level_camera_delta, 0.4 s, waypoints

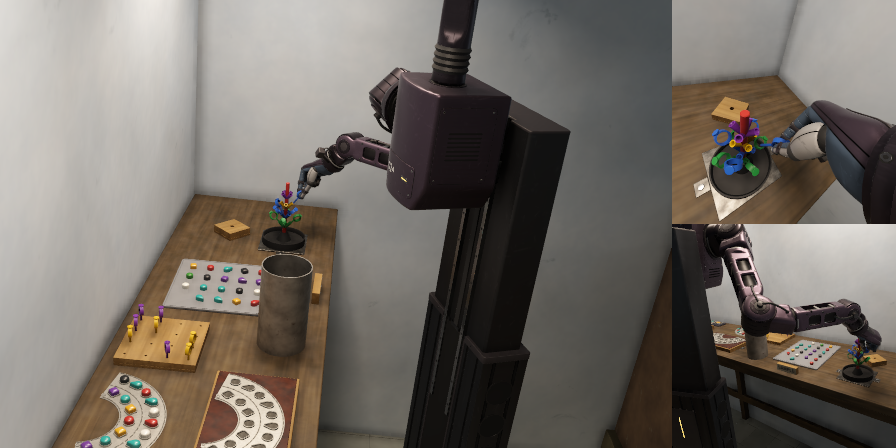R -17 757 1879, -30 92 -24, -54 3 84, 0, tips 13 36 105, 14 45 105, 5 37 58, -8 34 51, -18 34 46. Base. Camera 1740, 4 41 91, 100 -10 0

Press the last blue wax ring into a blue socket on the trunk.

R496506493498492490501t501505498i501494498m500500501r500500500l500500500 B500500500
